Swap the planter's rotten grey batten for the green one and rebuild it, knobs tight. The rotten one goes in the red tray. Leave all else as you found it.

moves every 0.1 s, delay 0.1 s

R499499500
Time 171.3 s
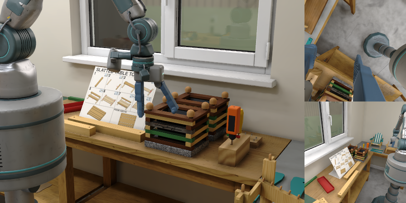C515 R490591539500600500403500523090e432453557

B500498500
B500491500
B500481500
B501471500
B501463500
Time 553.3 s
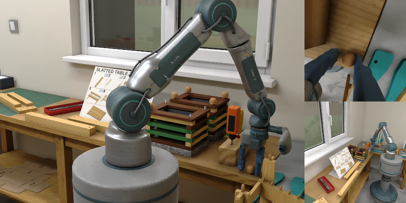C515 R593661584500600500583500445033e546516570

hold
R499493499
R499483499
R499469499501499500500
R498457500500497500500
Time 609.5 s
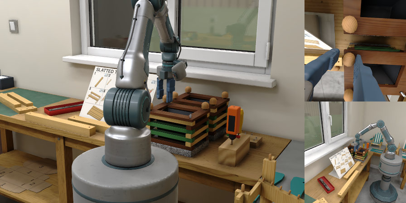C515 R516618680500600499579500439043e493503603

hold
R499498501500500500500
R499498500500504500500
R497498498501524500500
R495498497501546500500
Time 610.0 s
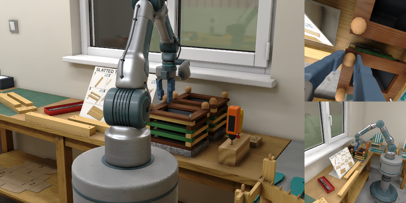C515 R516618680500600499580500440029e493503603

R493498496500559500500
R492498498500561500500
R492498499500561500500
R492498501501561500500
R492498502501562500500
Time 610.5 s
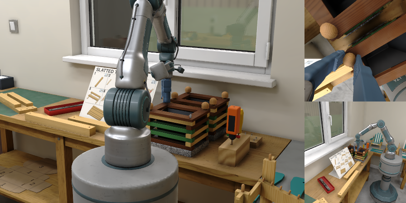C515 R512618679501600499481500402029e491502602

R493498504501562500500
R494498505501561500500
R495498506501561500500
R497498507501561500500
R498498508501561499500
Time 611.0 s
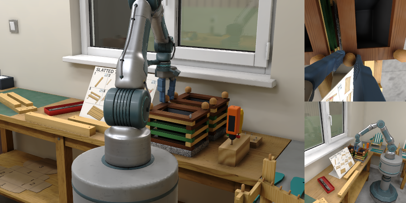C515 R509618681500600499405499469029e491503604

R500498508501561499500
R501498508501562499500
R503498507501562499500
R504498506500561498500
R506498505500560498500
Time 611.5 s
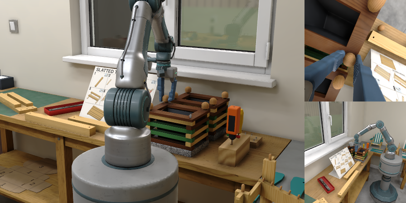C515 R510619685499600500421499561029e491505606

R506498503500560498500
R507498502500560499500
R507498500500560499500
R507498498499560499500
R507498497499560499500
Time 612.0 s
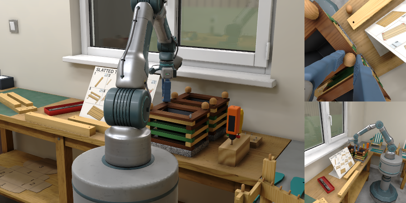C515 R514619686499600501515500599029e493506607

R506498495499560499500
R505498494499560499500
R503498493499561499500
R502498493499557499500
R500498495499537500500
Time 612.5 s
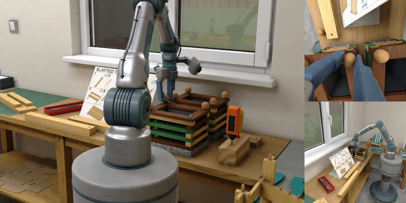C515 R517619684500600501594500535029e494504605

R499498498499515500500
hold
R499498500
R499498500500500500514
hold
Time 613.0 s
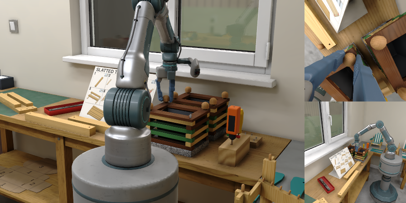C515 R517619683500600500599500513029e494504605

hold
hold
R498499499500495500500
R499499503500474501500
R500499507500452501500
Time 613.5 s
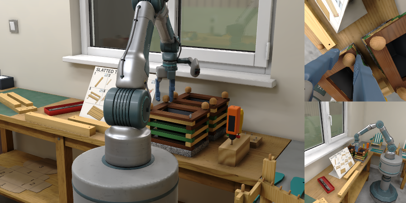C515 R517618683500600500598500518043e494505605

R498500508500439500500
R494499507500436500500
R490499504500436500500
R489499503500437500500
R489499501501437501500
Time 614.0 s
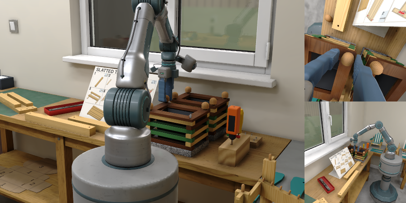C515 R515619687500600499532501595043e493506608

R490498498501437501500
R490498495501437501500
R490499493500437501500
R492499492500436501500
R494499491500436501500
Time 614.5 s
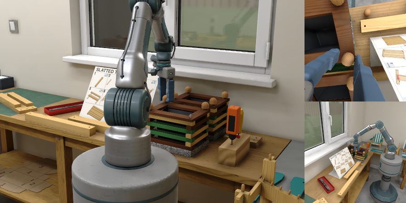C515 R509619685500600500421500562043e490505606

R496498489500437501500
R498499488500437500500
R501499489500437500500
R503499489500437501500
R506499490500437501500
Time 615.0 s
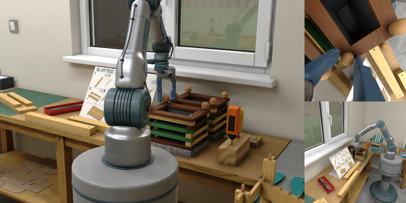C515 R509619680500600500410500456043e490502603

R508498491500437501500
R508498493500437500500
R509499495499437500500
R510499497499436499500
R511499500500436500500
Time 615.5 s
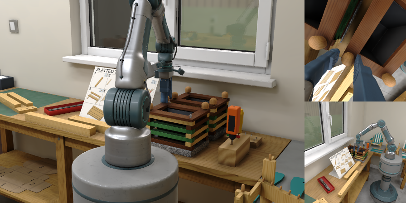C515 R513619678500600500500500400043e492502601

R509499503500437500500
R507499505500440500500
R504499506500452500500
R501499504500468500476
R499499502500484499500
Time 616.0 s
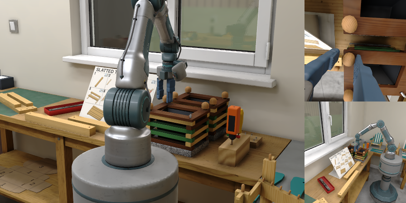C515 R516619680499600499579500439042e493503603

hold
R499498500
R499498499501504500500
R497498498501524500500
R495498496501546500500
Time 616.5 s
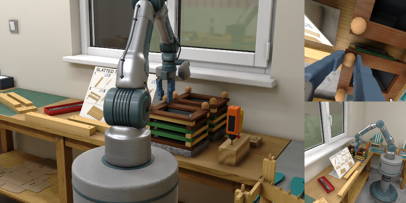C515 R516619680500600500575499433029e493503603

R493498496501558500500
R492498497500560500500
R492498499500561500500
R492498500500561500500
R492498502500561500500
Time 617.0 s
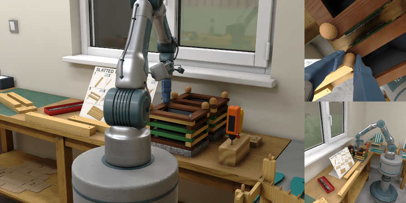C515 R513619679501600500490500400029e491502602

R493498504501561500500
R494498505501560500500
R495498506501560500500
R497498507501560500500
R498498507501561499500
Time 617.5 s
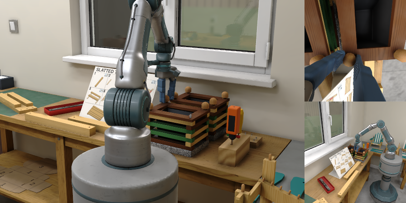C515 R510619681500600499408500460029e491503604

R500498507501561499500
R501498507501560499500
R503498506501560499500
R505498506500560499500
R506498504500560499500
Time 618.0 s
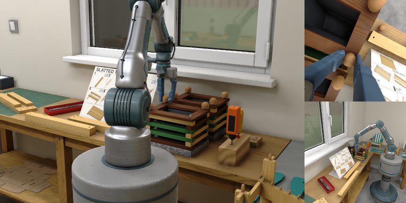C515 R510619685499600500421499561029e491505606

R507498503500560498500
R507498501500560498500
R508498500499560499500
R507498498499560499500
R507498497499561499500
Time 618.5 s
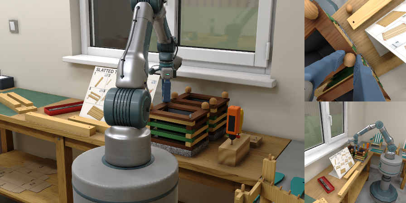C515 R514619686499600501525500597029e493506607

R506498495499561499500
R505498494499560499500
R504498493499560499500
R502498493499556500500
R501498495499537500500
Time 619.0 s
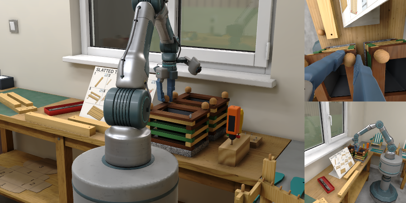C515 R517619683500600501596500526029e494505605

hold
hold
R499498499500500500500
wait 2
R499498499500500500514
hold
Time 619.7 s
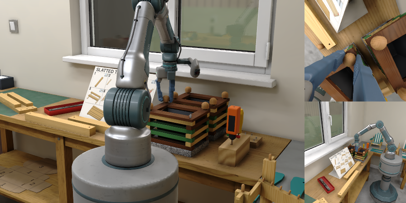C515 R517619683500600500599500513029e494505605

hold
hold
R499499500500496500500
R499499503500475501500
R500499507500452501500
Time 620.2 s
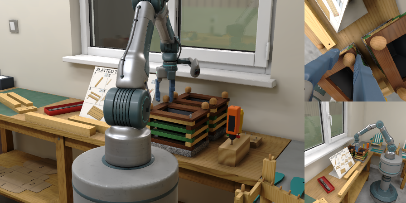C515 R517619684500600500597500526043e494505606

R498499509500439500500
R494499507501437500500
R490499504501436500500
R490499503501436501500
R489499501500437501500
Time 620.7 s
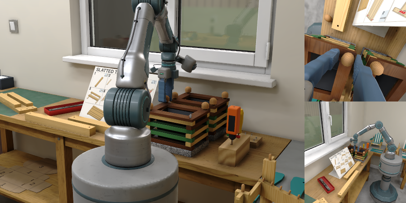C515 R515619687500600500532500595043e493506608

R489499498500437501500
R490498495501437500500
R491498494501437501500
R492499492500437501500
R494499491500437501500
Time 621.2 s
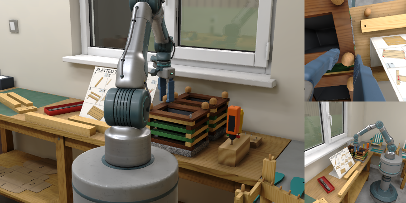C515 R509619686500600500421500562043e491505607

R496499489500437501500
R498498488500437501500
R501498488500437500500
R503498489500437500500
R505499490500437501500
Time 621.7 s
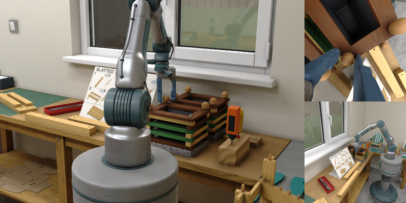C515 R509619681501600500406501467043e490502603

R507499492499436501500
R509499493500436500500
R510499495500437500500
R510499497500437500500
R510499500499437500500
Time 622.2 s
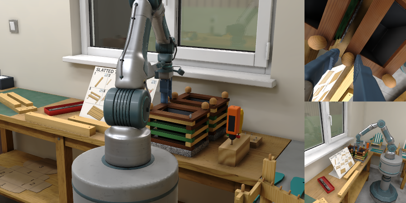C515 R513619678500600501488501401043e492502601

R509499503500437500500
R508499505500439500500
R504499505500452499500
R501499504500468499476
R499498502501484500500
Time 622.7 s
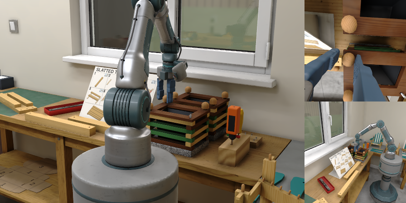C515 R516619680500600499579500439043e493503603

R499498501501494500500
hold
R499498499500505500500
R497498498500525500500
R495498496500546500500
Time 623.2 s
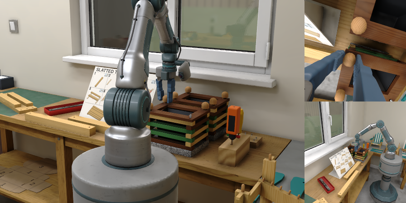C515 R516619680500600500579500439029e493503603

R493498496500558499500
R492498497500560499500
R492498499500561500500
R492498500500561500500
R492498502500561500500
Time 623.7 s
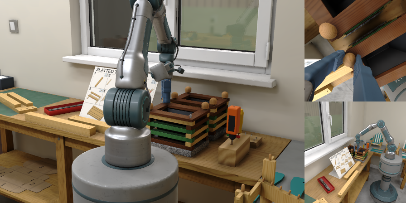C515 R513619679500600500491500400029e491502602

R493498503500561500500
R494498505501561500500
R495498506501560500500
R497498507501560500500
R498498507501560500500
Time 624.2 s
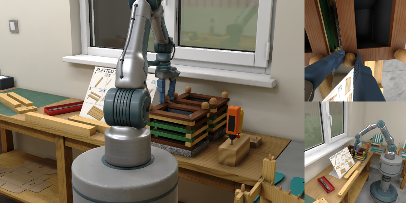C515 R510619681500600499408500460029e490503604

R500498507501561499500
R502498507500561499500
R503498506500560499500
R505498505500560499500
R506498504501560498500
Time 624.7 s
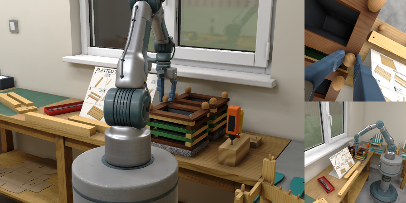C515 R510619685499600499421500561029e491505606

R507498503500560498500
R507498501500560499500
R507498500499560499500
R507498498499560499500
R507498497499560499500
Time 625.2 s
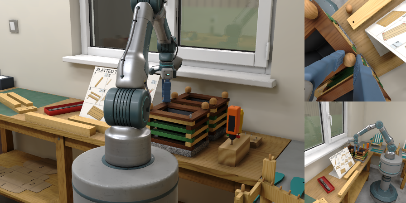C515 R514619686499600500515500599029e493506607

R506498495499560499500
R505498494499560499500
R504498493499561499500
R502498493499557500500
R501498495499537500500
